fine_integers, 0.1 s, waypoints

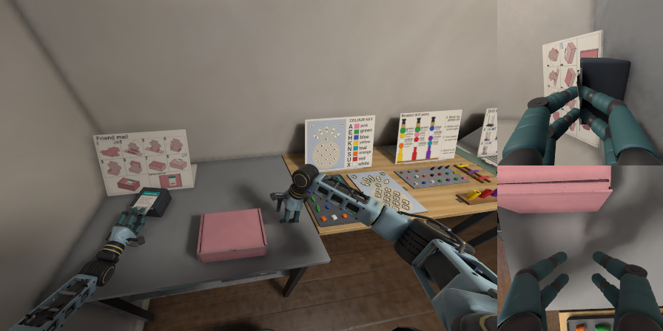R 491 -213 850, 1 17 -98, 100 -5 0, 35, tips 19 -26 131, 19 26 132, -19 25 131, -19 -25 131. L 589 376 855, 97 -24 0, 0 0 -100, 0, tips 19 4 130, 19 -8 130, -19 -6 131, -19 5 130. Base. Camera 137 -12 1445, 75 -11 -66, -15 -99 0
49055,-21258,85012,-21812,-20825,-1906,3526,1851,-2590,13149,1857,2556,13155,-1857,2541,13109,-1857,-2532,13107,58930,37602,85477,-10850,13836,-13828,0,1879,401,13021,1857,-767,13004,-1857,-635,13089,-1857,535,13022,0,0,0

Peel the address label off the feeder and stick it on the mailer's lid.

49063,-21216,85154,-21706,-20997,-1975,3527,1851,-2594,13146,1857,2563,13149,-1857,2544,13104,-1857,-2536,13102,58844,37670,85683,-10726,13958,-13850,0,1875,-478,12537,1857,579,12327,-1857,972,12264,-1857,-903,12242,-4,-3,1
